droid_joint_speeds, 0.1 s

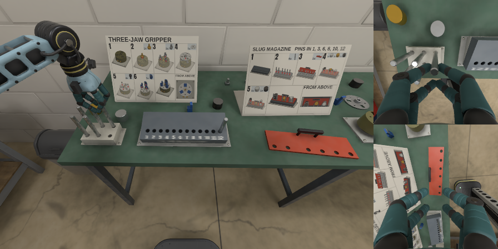R joints 139 68 -116 72 -81 110 7, 459 -501 347, 8 -1 -100, -99 10 -9, 26, tips 19 -21 131, 19 21 131, -19 21 131, -19 -21 131. L joints 94 53 -87 84 -88 96 -59, 533 306 175, 0 0 -100, -1 -100 0, 9, tips 18 10 131, 19 -15 131, -19 -4 130, -19 7 130. Torso joints 739. Base. Head 0 50. Camera 131 0 555, 64 0 -77, 0 -100 0

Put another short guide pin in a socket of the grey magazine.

[0.00, 0.00, 0.00, -0.01, 0.00, 0.00, 0.00, 0.76, 0.000, 0.000, 0.000, 0.000, 0.000, 0.000, 0.000, 0.000, 0.000, 0.000, 0.000, 0.000, 0.14, -0.16, 0.11, 0.33, 0.08, 0.11, 0.51, 1.00, 0.000, -0.020, -0.010, 0.000, 0.025, -0.015, 0.000, 0.025, -0.015, 0.000, -0.025, -0.015, 0.000, 0.000, 0.000, 0.00, 0.00, 0.00]
